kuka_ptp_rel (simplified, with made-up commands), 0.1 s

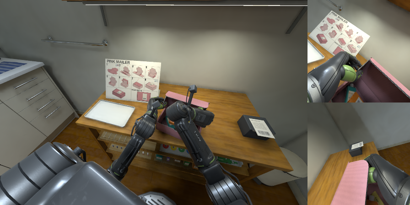R joints 41 -15 -51 85 -42 -115 140, 547 9 961, 82 3 -57, -1 -100 -7, 0, tips 25 44 122, 22 56 125, 5 56 122, -12 54 121, -27 55 108. L joints -1 6 -9 132 -25 -59 99, 503 210 968, 86 -38 -35, -43 -90 -8, 6, tips 16 -42 123, 21 -64 126, 5 -63 126, -12 -67 121, -28 -60 109. Torso joints 399. Base. Head 30 43. Camera 93 43 1373, 64 37 -68, 50 -86 0

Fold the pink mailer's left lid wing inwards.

R: PTP_REL {A1 -0.55, A2 0.38, A3 -0.59, A4 0.54, A5 -0.53, A6 0.15, A7 0.49}
L: PTP_REL {A1 -1.65, A2 2.79, A3 0.53, A4 0.29, A5 3.03, A6 3.20, A7 0.47}
L: GRIP(30.7)
L: SET_index({index_x 0.1, index_y -1.3, index_z 0.1})
L: SET_middle({middle_x 0.0, middle_y 2.2, middle_z 0.2})
L: SET_ring({ring_x 0.0, ring_y 2.0, ring_z -0.1})
